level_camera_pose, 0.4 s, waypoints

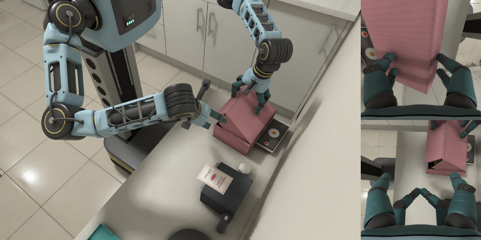R 56 595 461, 30 84 45, 84 0 -54, 112, tips 19 -66 131, 19 64 132, -19 5 131, -19 -8 133. L 215 630 569, -15 98 12, -76 -19 62, 81, tips 17 37 133, 19 -60 131, -19 -60 131, -19 43 132. Base. Camera 755, -2 80 60, 100 2 0
R514649365530584545584500446112t500500500i500500500m500500500r500500500 L554657392485598512424481562081t500500500i500500500m500500500r500500500 B500500500

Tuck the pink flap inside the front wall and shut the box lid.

Rm500497498r500504498 L554658392485598512424481562057t502487499i500501501m500501501r500489500
